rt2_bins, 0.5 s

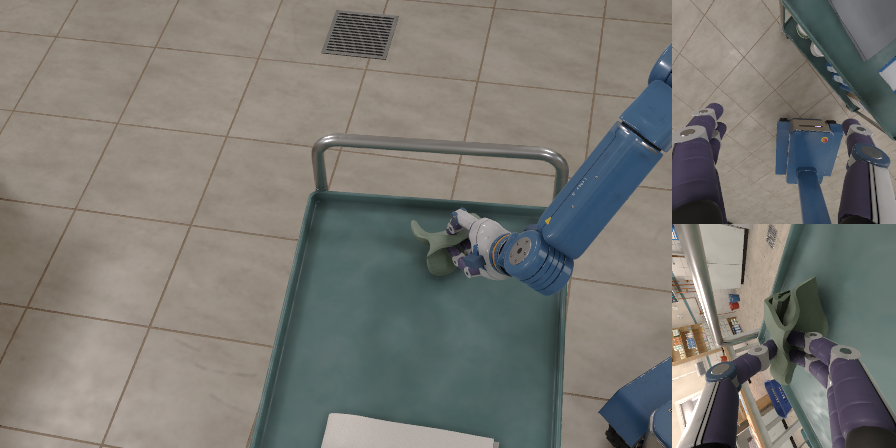R 625 -324 905, -1 -80 -59, 2 59 -80, 8, tips 0 -14 145, 12 11 145, -12 12 145. L 658 225 826, 0 0 -100, 0 -100 0, 126, tips 0 75 145, 12 -74 147, -12 -74 147. Camera 1274 558 2261, -29 -57 -77, -85 52 -7

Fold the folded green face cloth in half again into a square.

0 129 160 104 125 129 129 255 128 128 128 128 128 128 128 128 128 128 128 128 128 128 128 0 128 128 128 128 128 128 128 128 128
